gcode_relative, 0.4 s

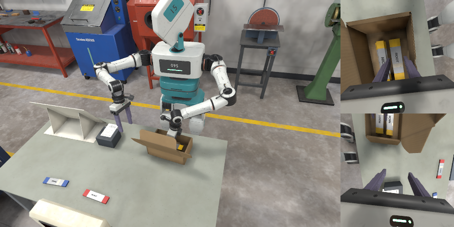R 521 -217 986, 19 10 -98, 97 -19 17, 80. L 472 49 831, -2 -18 -98, -99 11 0, 49. Base. Camera 1287 347 1869, -70 -25 -67, -28 96 -7

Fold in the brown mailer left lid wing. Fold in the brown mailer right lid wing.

T1 G91 G1 X53.3 Y48.4 Z32.5 A5.8 B10.5 C-1.6 S80.2
T2 G91 G1 X2.1 Y7.7 Z80.1 A0.0 B-0.1 C0.3 S79.6
